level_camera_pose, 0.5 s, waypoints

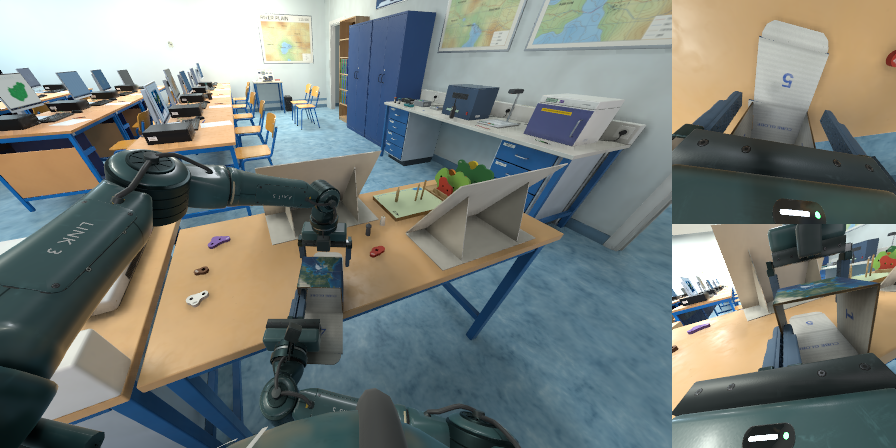R -86 465 334, 3 -2 100, 100 -4 -3, 2. L -29 460 445, 0 100 0, 100 0 -5, 110. Base. Camera 522, 0 60 80, 100 0 0
R478616334503498600600496497002 L493615361500600500600500495110 B500500500

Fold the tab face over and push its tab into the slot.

R479617334503500600600498497000 L492615360503600499600497496110
